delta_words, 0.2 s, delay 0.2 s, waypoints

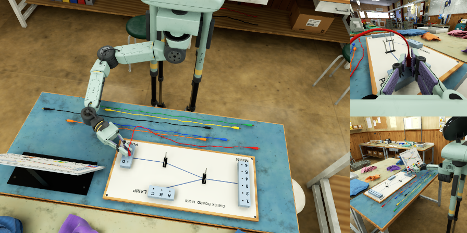R -157 991 508, 76 10 -64, -65 0 -76, 12. Base. Camera 1860, 4 82 58, 100 -5 0

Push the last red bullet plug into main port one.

R left 20 up 30 away 19 tipaway 0 open 5 B500500500
